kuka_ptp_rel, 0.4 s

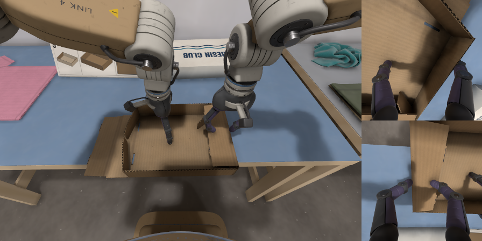R joints 127 10 -114 106 -64 26 94, 365 -118 872, 0 0 -100, -3 100 0, 37, tips 0 -28 146, 0 26 147. L joints 121 -7 -120 88 -63 20 31, 423 68 829, 15 8 -99, 88 44 17, 126, tips 0 75 146, 0 -75 146. Torso joints 373. Base. Head 0 52. Camera 110 0 1235, 61 0 -79, 0 -100 0

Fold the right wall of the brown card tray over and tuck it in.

R: PTP_REL {A1 0.43, A2 0.03, A3 0.26, A4 -0.11, A5 -0.26, A6 0.53, A7 -0.10}
R: GRIP(37.6)
L: PTP_REL {A1 -0.04, A2 0.14, A3 0.04, A4 0.12, A5 -0.10, A6 -0.06, A7 0.36}
L: GRIP(118.9)
L: SET_index({index_x 0.0, index_y 1.6, index_z 0.0})
